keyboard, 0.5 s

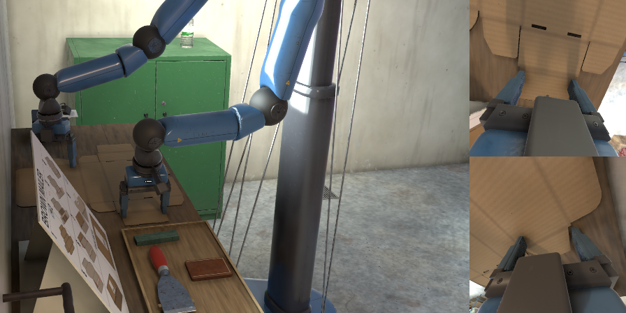R -482 693 1641, 5 100 0, -100 5 7, 94. L -185 691 1364, -8 97 22, 94 0 33, 89. Base. Camera 708, 2 37 93, 100 -6 0

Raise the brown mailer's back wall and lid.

R> d9 r5 w5 i3 l1
